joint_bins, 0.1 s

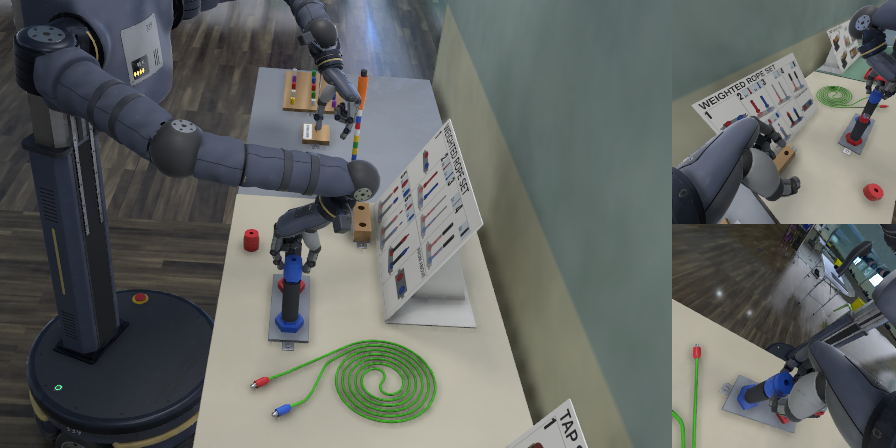R joints 82 19 -95 50 101 -114 -161, 556 -209 160, 0 0 -100, -97 -25 0, 20, tips 16 21 124, 15 69 126, 7 44 74, -10 40 66, -22 39 59. L joints 85 72 -95 123 71 -38 58, 481 181 244, -8 -47 -88, -98 17 -1, 32, tips 14 -14 124, 15 -79 126, 6 -43 74, -10 -40 66, -22 -39 60. Torso joints 722. Base. Camera 930 -1209 1024, -23 78 -58, 93 34 9

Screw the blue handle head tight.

126 130 133 124 134 130 144 8 128 134 127 129 122 126 128 128 127 128 128 126 128 128 127 128 128 128 128 128 128 128 84 128 128 128 128 128 128 128 128 128 128 128 128 128 128 128 128 128 128 128
